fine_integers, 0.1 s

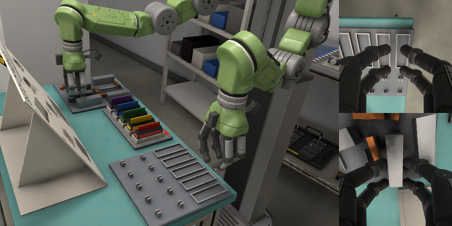R 609 -213 42, 1 0 -100, 11 99 0, 21, tips 18 -18 147, 18 18 147, -18 18 147, -18 -18 147. L 453 328 96, 0 0 -100, 2 100 0, 13, tips 19 14 146, 18 -15 146, -18 -15 146, -18 15 146. Base. Camera 890 718 542, -51 -70 -51, -84 54 10
60868,-21345,4230,1766,31314,-28,2093,1842,-1846,14652,1842,1847,14705,-1842,1845,14706,-1842,-1837,14704,45296,32767,9559,339,31391,-45,1278,1857,1406,14622,1842,-1472,14646,-1842,-1458,14601,-1842,1484,14594,0,0,0

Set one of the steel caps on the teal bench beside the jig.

60804,-21402,4151,1764,31315,-33,287,1842,-135,13859,1842,-751,13411,-1842,-753,13412,-1842,764,13408,45297,32762,9562,339,31391,-45,1285,1858,1413,14622,1842,-1479,14641,-1842,-1525,14607,-1842,1524,14593,-11,14,1
